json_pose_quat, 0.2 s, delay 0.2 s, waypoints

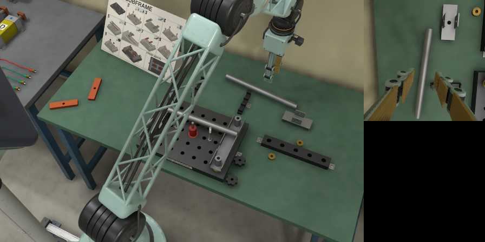R 783 -473 153, 0 0 -100, -89 45 0, 51. Base. Camera -335 -282 1368, 57 10 -82, 12 -99 -4
{"arm": {"position": [0.783, -0.473, 0.153], "rotation": [0.001, 0.526, -0.850, 0.001], "gripper": 0.051}, "base": [0.000, 0.000, 0.000]}

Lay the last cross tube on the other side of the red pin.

{"arm": {"position": [0.783, -0.473, 0.083], "rotation": [-0.001, 0.526, -0.850, 0.000]}}
